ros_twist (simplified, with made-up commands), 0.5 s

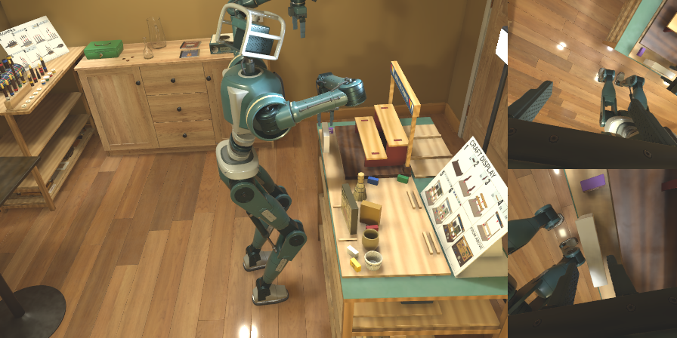R 347 5 957, -1 -1 -100, 96 -26 -1, 42. L 332 334 1273, 0 0 -100, 0 -100 0, 110. Base. Camera -252 -1645 2014, 12 80 -59, 97 -21 -9

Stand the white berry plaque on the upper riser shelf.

right_twist: {linear: {x: 0.007, y: 0.002, z: -0.089}, angular: {x: 0.03, y: -0.02, z: 0.00}}
right_gripper: {position: 0.042}
left_twist: {linear: {x: 0.000, y: 0.000, z: 0.000}, angular: {x: 0.00, y: 0.00, z: 0.00}}
left_gripper: {position: 0.110}
cmd_vel: {linear: {x: 0.000, y: 0.000}, angular: {z: 0.000}}
